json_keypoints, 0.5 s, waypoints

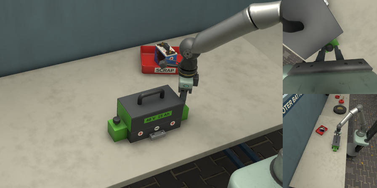R 471 176 922, -1 0 -100, 85 -53 0, 30. Camera -519 916 1918, 68 -39 -63, -45 -89 6
{"arm": {"points": [471.3, 175.9, 1041.7, 449.4, 189.1, 921.8, 492.0, 162.5, 921.6]}}

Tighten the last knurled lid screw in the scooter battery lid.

{"arm": {"points": [473.7, 177.6, 1042.0, 451.2, 166.0, 922.0, 496.1, 188.5, 921.9]}}
